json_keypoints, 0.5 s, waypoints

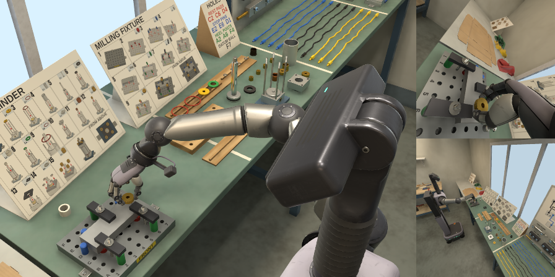R 593 -101 941, 0 0 -100, 57 82 0, 21, tips 13 23 104, 20 56 105, 4 57 105, -9 36 47. Base. Camera -36 445 1819, 44 -62 -65, -82 -57 -1
{"arm": {"points": [592.3, -100.3, 1061.2, 581.1, -117.7, 941.2, 604.5, -83.7, 941.2], "thumb": [13.2, 22.7, 104.2], "index": [19.5, 56.1, 105.2], "middle": [4.5, 56.9, 104.9], "ring": [-8.5, 35.8, 47.4]}, "base": [0.0, 0.0, 0.000]}

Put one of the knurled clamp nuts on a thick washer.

{"arm": {"points": [552.7, 10.1, 1076.3, 550.7, -2.5, 956.3, 554.7, 23.5, 956.4], "thumb": [13.7, 34.9, 100.9], "index": [18.8, 50.5, 103.7], "middle": [4.5, 50.4, 102.5], "ring": [-8.5, 35.3, 47.9]}, "base": [-0.1, 0.1, 0.000]}
